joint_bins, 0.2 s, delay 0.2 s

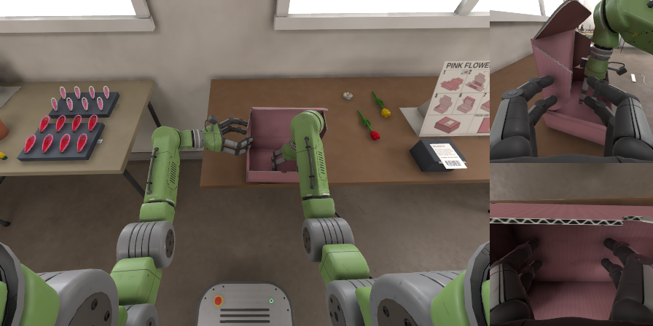R joints -2 6 39 66 46 -128 -43, 575 -175 780, 14 1 -99, -3 100 1, 100, tips 18 -58 147, 18 58 146, -18 58 146, -18 -58 146. L joints 4 -7 64 38 105 -95 34, 594 -5 925, 27 -94 -21, -96 -27 -4, 49, tips 19 31 146, 18 -35 147, -18 -31 147, -18 30 146. Torso joints 630. Base. Head 0 55. Camera 102 2 1466, 57 0 -82, 0 -100 0

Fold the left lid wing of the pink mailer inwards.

128 128 128 128 128 128 128 172 128 128 128 128 128 128 128 128 128 128 128 128 116 129 132 127 101 159 145 53 128 126 127 128 131 127 128 131 127 128 124 127 128 128 128 128 128 128
